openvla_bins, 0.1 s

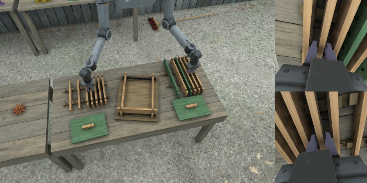R -396 -17 1626, 0 57 82, -98 18 -12, 24. L 477 -175 1739, 0 57 82, -98 18 -12, 24. Base. Camera 1390, 0 -57 -82

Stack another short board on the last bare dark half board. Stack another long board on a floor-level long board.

128 128 128 128 128 128 0 128 128 128 128 128 128 0 128 128 128
